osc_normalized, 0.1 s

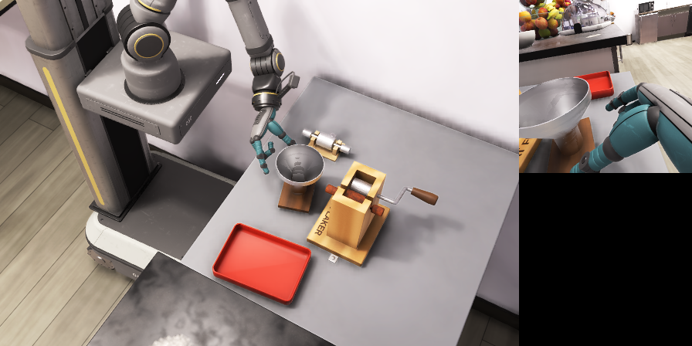R 442 -92 846, 75 -31 -58, -38 -92 0, 56, tips 13 -9 104, 13 83 105, 5 37 62. Camera 756 -797 1852, -27 52 -81, 90 44 -1

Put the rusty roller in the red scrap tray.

[-0.026, 0.009, 0.075, 0.039, 0.086, -0.002, 0.02, 0.003, 0.014, 0.003, 0.000, 0.000, 0.000, 0.000, 0.000, 0.000]
